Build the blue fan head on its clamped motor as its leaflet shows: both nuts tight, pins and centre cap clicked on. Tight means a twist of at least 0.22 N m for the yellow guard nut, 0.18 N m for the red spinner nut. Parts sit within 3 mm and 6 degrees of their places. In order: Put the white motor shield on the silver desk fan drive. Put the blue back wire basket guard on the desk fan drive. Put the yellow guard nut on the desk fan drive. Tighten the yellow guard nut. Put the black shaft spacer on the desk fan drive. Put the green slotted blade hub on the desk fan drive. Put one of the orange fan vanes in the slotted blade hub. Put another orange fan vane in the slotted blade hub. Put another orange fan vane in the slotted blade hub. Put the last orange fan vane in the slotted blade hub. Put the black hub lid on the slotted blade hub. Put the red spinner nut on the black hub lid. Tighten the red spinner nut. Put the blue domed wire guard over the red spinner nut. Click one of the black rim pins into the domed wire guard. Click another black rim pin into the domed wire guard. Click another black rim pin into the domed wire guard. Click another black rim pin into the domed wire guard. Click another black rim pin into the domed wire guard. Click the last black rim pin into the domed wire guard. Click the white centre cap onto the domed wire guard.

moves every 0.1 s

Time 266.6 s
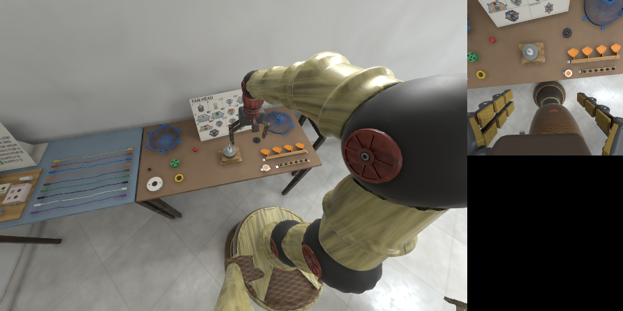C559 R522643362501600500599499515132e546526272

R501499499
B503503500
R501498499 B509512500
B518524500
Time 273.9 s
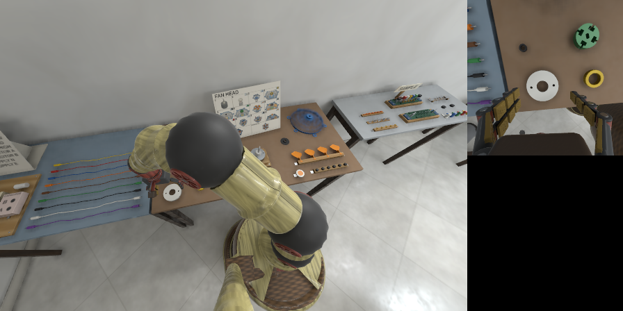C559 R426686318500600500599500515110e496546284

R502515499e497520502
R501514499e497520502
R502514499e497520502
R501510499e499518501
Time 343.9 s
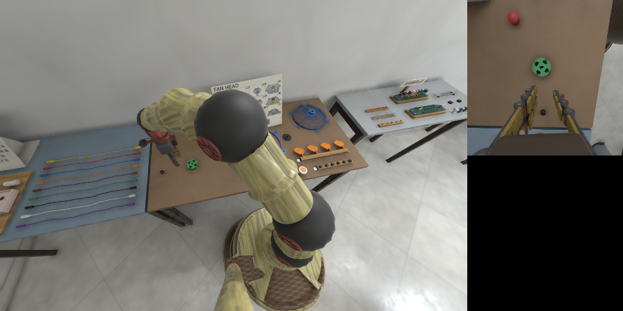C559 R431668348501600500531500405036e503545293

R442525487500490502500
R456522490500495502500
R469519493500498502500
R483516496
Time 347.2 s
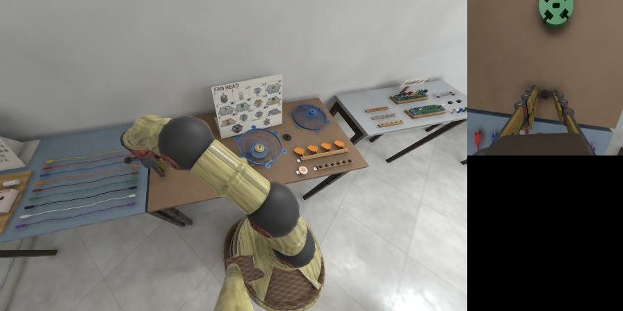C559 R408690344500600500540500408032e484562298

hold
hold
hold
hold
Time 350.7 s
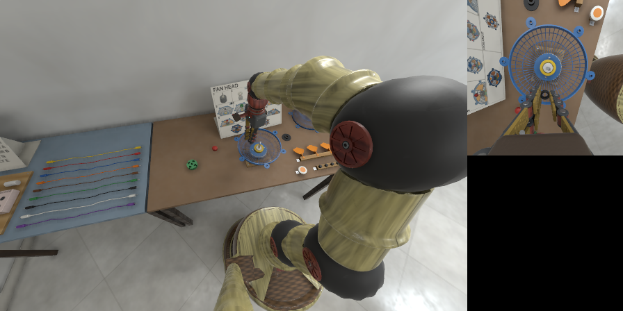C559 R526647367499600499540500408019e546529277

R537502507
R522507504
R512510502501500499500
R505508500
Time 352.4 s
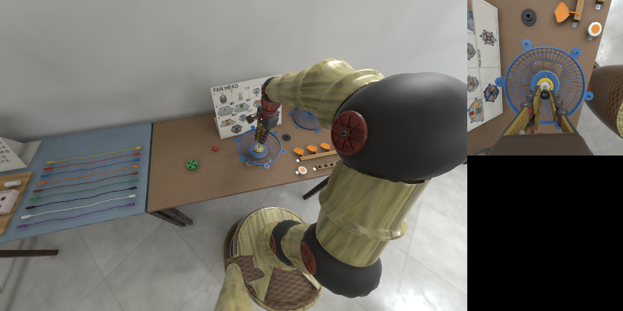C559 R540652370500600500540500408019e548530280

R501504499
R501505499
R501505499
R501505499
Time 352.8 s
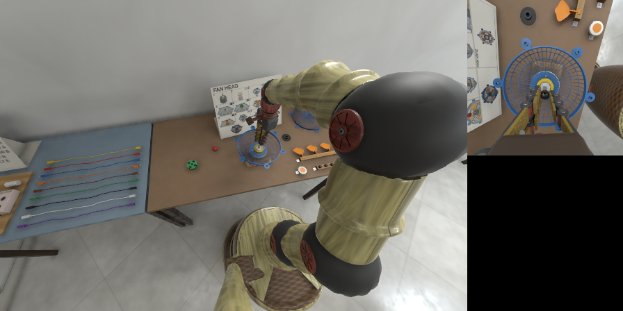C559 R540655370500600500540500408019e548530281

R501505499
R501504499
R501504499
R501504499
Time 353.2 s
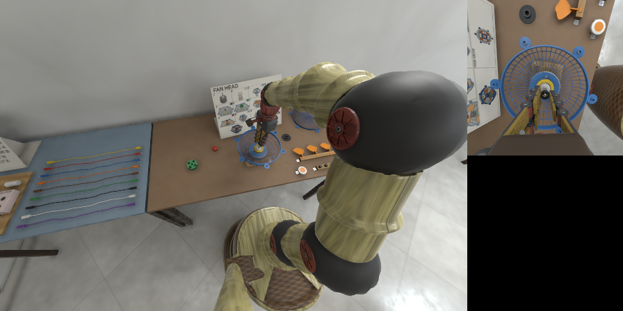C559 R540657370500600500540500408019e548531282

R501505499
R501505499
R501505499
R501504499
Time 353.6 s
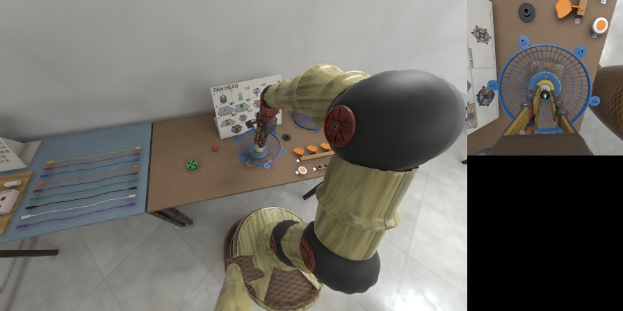C559 R540660370500600500540500408019e548532283

R501504499
R500504499
R500505499
R501505499
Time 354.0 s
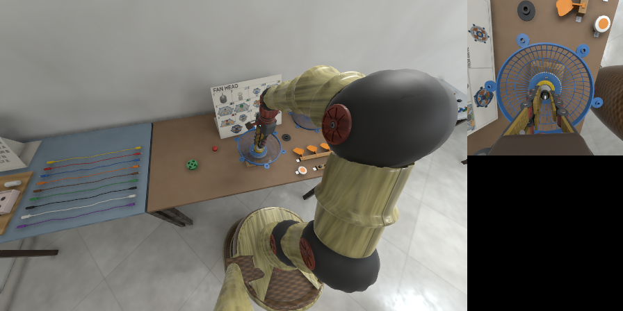C559 R540662370500600500540500408019e547532285

R501505499
R501504499
R501504499
R501504499
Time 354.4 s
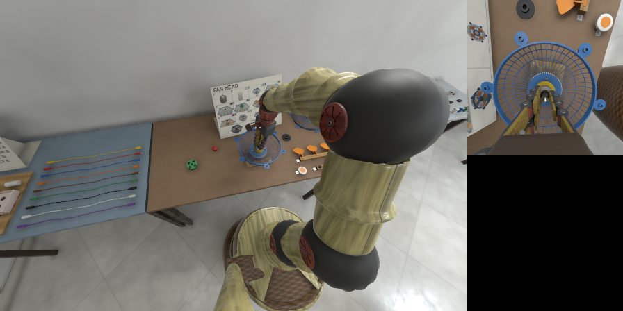C559 R540665370500600500540500408019e547533286

R501505499
R501505499
R501503499
R501501499
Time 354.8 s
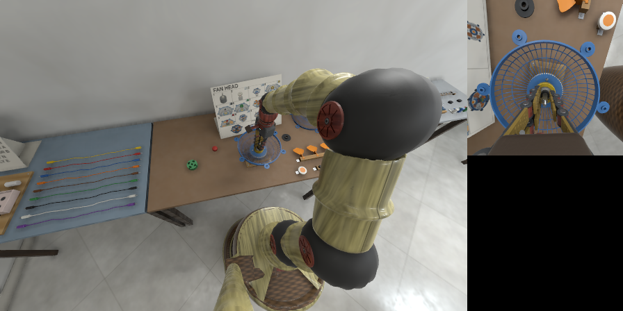C559 R540667369500600500540500408019e547533287

hold
hold
hold
R501498499500500500511
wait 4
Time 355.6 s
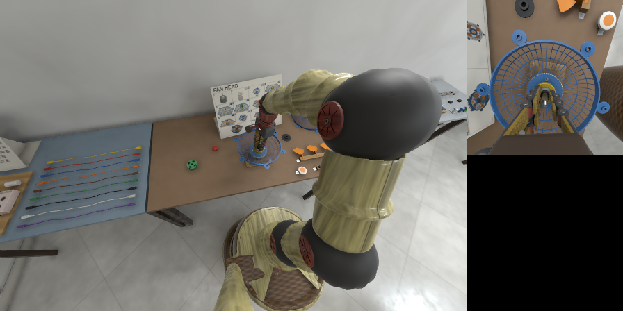C559 R540667369500600500540500408021e547533287

hold
hold
hold
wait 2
R501493499
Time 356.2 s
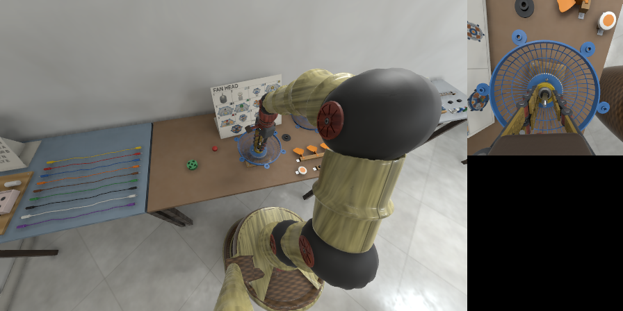C559 R540667369500600500540500408030e547533287

R501485499
R500471499
R500462499
R496460499
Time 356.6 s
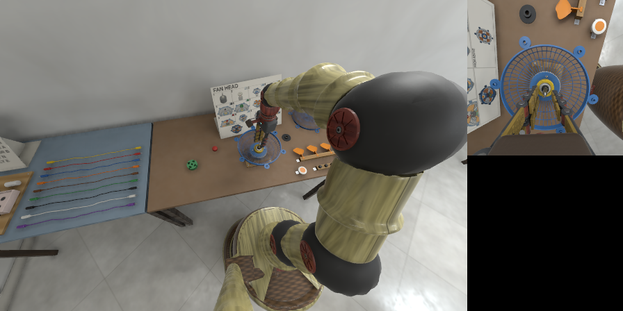C559 R540656369500600500540500408030e548531282

R489466497499500500540
R473477495499500500540
R457487493500500500540
R442498489500500500540
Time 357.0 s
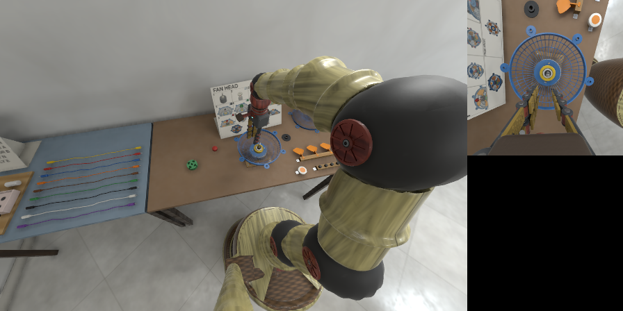C559 R527648368501600500540500408033e546529277

R435504487500500501540
R432511487499500501538
R433514487
R434518488
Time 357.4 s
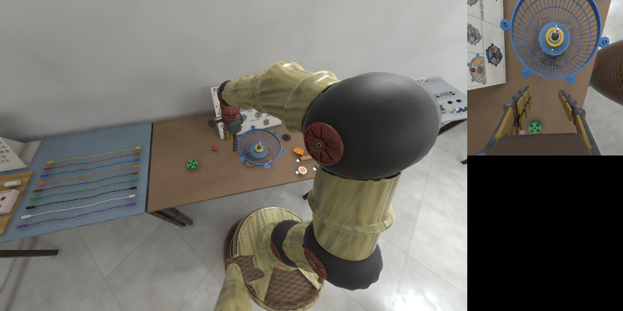C559 R500652363502600500540499408066e540530280

R435520488
R435523487
R436525487
R437528488
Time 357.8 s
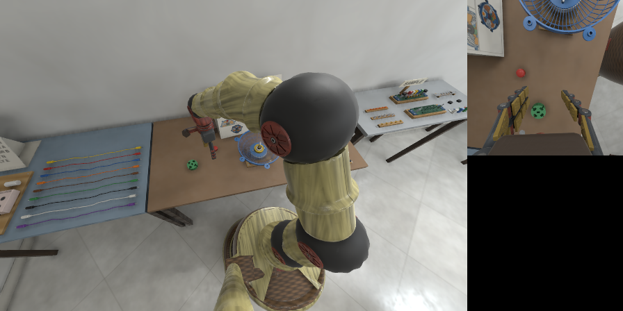C559 R474662359502600500540499408074e528535287

R440530489
R446532490
R454532491
R467529493
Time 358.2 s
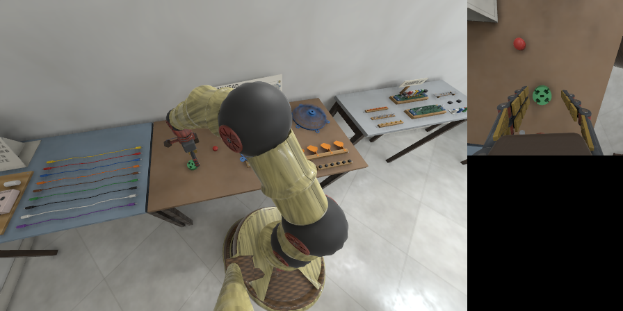C559 R454675355502600500540499408074e514542294

R480524495
R491519497
R497515499
R500509500
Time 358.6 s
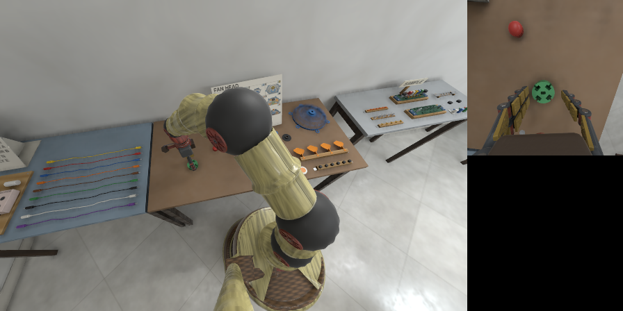C559 R450683354501600500540499408074e508546298

R501505500
R501502499
hold
hold
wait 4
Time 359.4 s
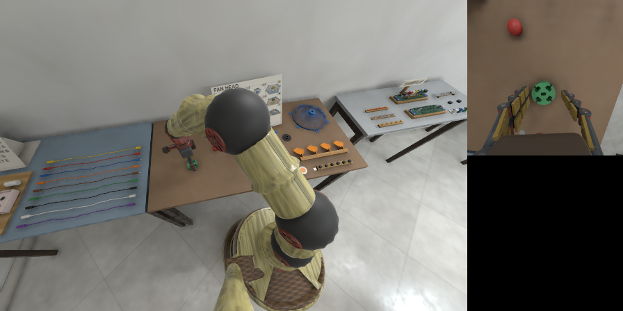C559 R450684354500600500540500408074e508547298

R499502500
R498506501
R498509501
R499509501
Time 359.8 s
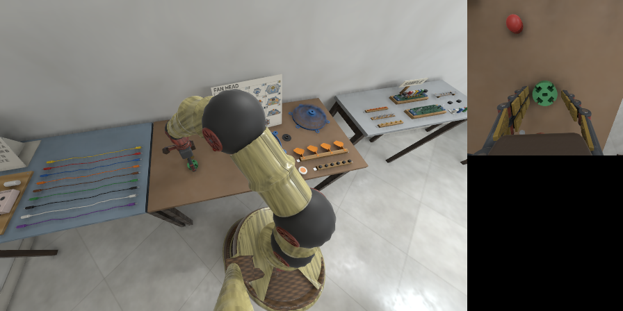C559 R449687355500600500540500408074e506549299

R500507500
R501504499
hold
hold
R501498499501500500476
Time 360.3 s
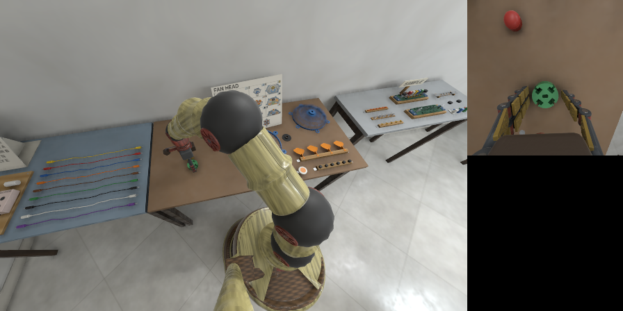C559 R448689355500600500540500408074e505550300

hold
hold
hold
hold
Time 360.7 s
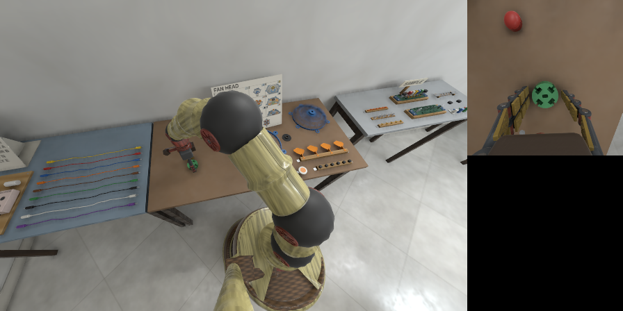C559 R448689355500600500540500408074e505550300

hold
hold
hold
hold
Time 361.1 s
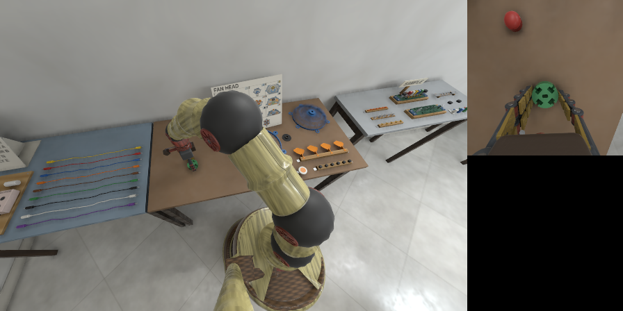C559 R448689355500600500540500408057e505550300

hold
R501498499500500501493
R501498499500500501504
hold
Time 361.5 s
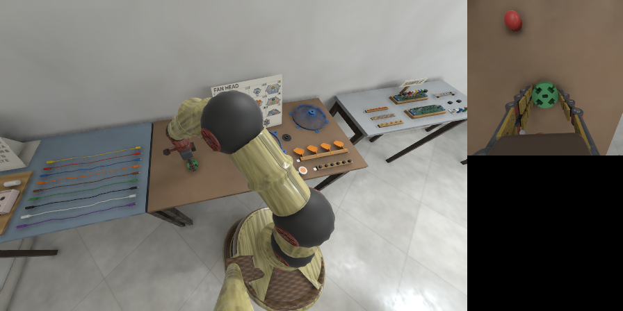C559 R448689355500600500540501408056e506550300

hold
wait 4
R501492499
R503483500
R509468501500500500500
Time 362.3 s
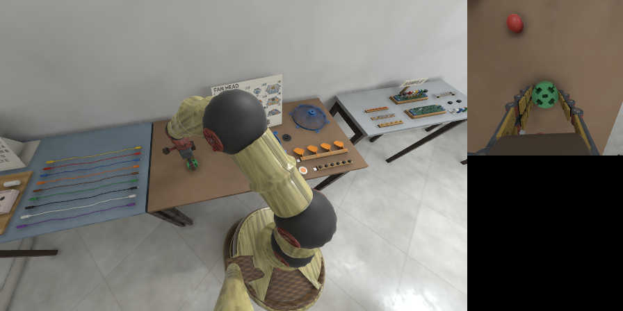C559 R449685355499600501540501408056e507548299

R519458502499501500500
R536451505500503500500
R551452508500504499500
R562456510500505499500
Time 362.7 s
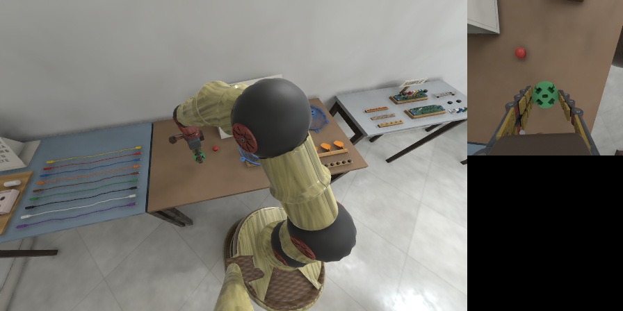C559 R464667357499600501536501407056e519539292

R566462510499506499500
R568467511499506499500
R569470511500506498500
R571473511500506498500
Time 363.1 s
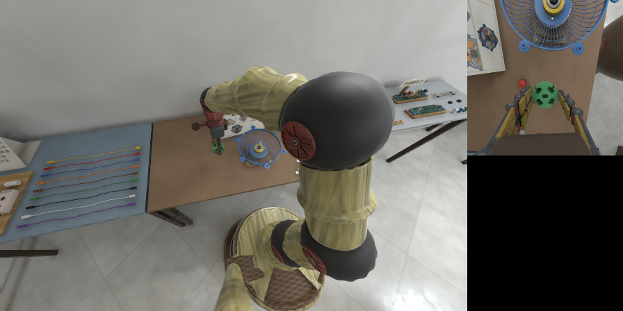C559 R490655362499600500528500404056e534532284

R573476511500506498500
R574479511500506499500
R574482511500505499500
R571486511500504498500
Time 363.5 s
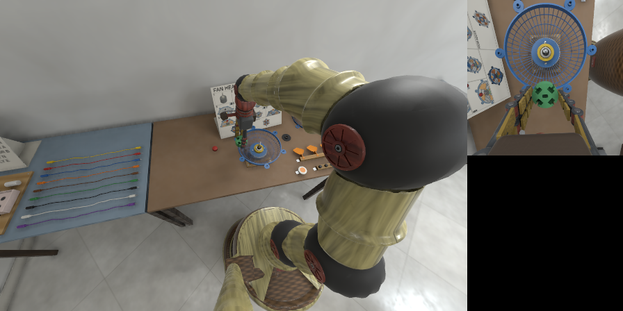C559 R518647366498600500521500402056e544529277

R567491510500503498500
R554498508
R541503506
R525508503
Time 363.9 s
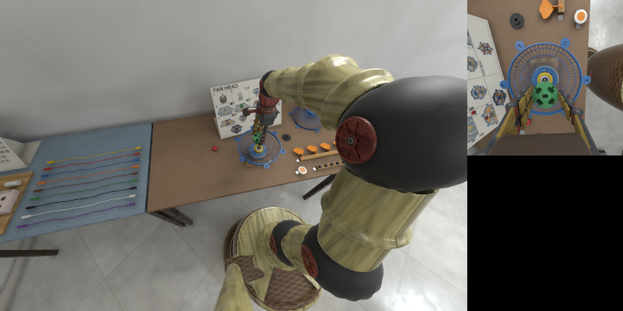C559 R538647369499600500519500402056e548529277

R513511502
R505510500
R502506499
R501502499
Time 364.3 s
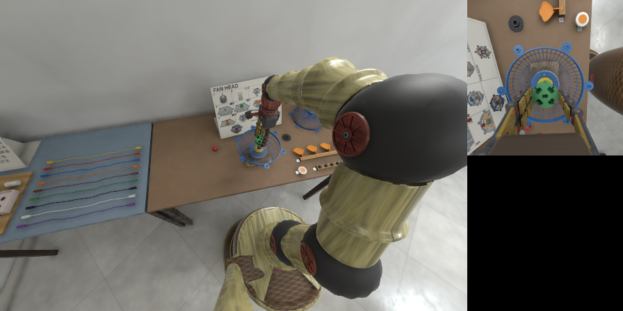C559 R540651370500600500519500402056e548530279

hold
hold
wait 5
R501500499500501500500
R501501499
